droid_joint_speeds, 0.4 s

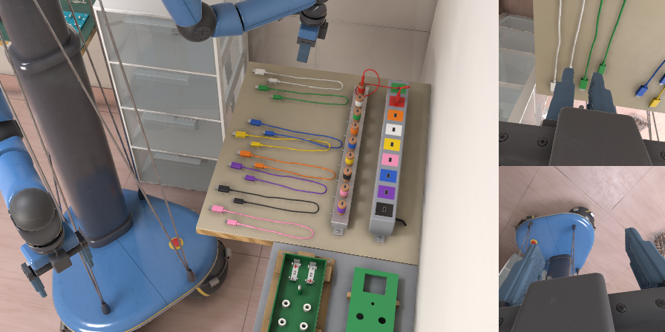R joints 7 4 112 0 -115 -7, 441 -262 221, 0 0 -100, 0 -100 0, 94. L joints 72 10 88 -4 -104 -33, 183 592 133, -11 -9 -99, 65 -76 0, 20. Torso joints 818. Base. Camera 1222 -356 1387, -51 37 -78, 62 79 -3

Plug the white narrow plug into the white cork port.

[0.00, 0.00, 0.00, 0.00, 0.00, 0.00, 0.00, 0.01, 0.20, -0.82, -0.32, 0.12, 0.01, 0.79, 0.000, 0.000, 0.000, 0.000]
